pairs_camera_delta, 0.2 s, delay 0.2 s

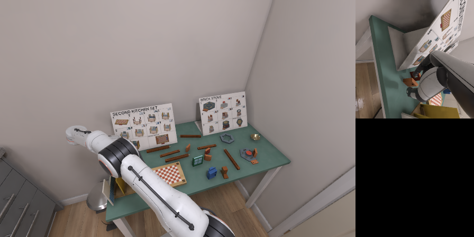R -369 238 911, 32 86 39, 56 -50 66, 27, tips 21 33 176, 22 100 178, 9 62 105, -14 57 93, -30 55 84. Base. Camera 797, 0 -80 -61

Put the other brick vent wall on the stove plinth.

position x=+0 y=+4 z=+3 rotation rx=+0.0 ry=+0.0 rz=+0.1 grip=+1 thumb thumb_x=+0 thumb_y=+0 thumb_z=+0 index index_x=-1 index_y=+0 index_z=+0 middle middle_x=+0 middle_y=+0 middle_z=+0 ring ring_x=+0 ring_y=+0 ring_z=-1 little little_x=+0 little_y=+0 little_z=+0 | base forward=+0 left=+0 turn_left=+0.0
